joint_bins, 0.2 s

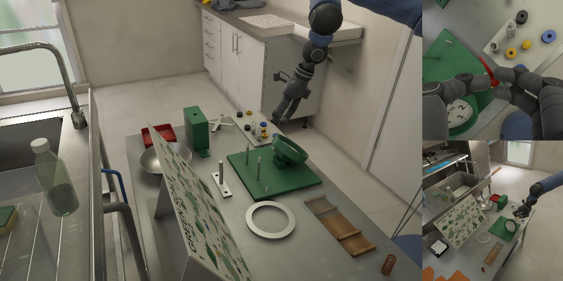R joints 127 62 -126 131 -75 -10 -62, 649 -399 102, 34 -11 -93, -75 -62 -20, 2, tips 0 -15 159, 15 10 160, -15 10 160. Torso joints 568. Base. Camera 1149 415 650, -25 -79 -55, -95 32 -3

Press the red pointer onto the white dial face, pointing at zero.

126 118 133 144 134 110 132 1 128 128 128 128 128 128 128 128 128 129 128 128 128
